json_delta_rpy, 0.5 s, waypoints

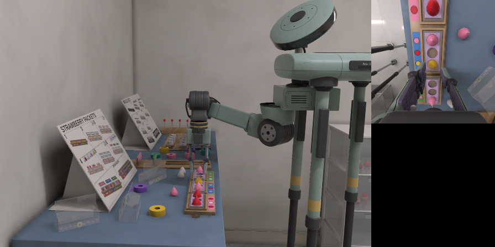R 525 142 76, 0 0 -100, 100 0 0, 33. Base. Camera 491 1388 447, 6 -98 -16, -100 -7 1

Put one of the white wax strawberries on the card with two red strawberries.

{"arm": {"position": {"x": 43.0, "y": -66.9, "z": 14.9}, "rotation": {"roll": -0.1, "pitch": 0.0, "yaw": -0.1}, "grip": 0.37}, "base": {"forward": 0.0, "left": -0.1, "turn_left": 0.0}}
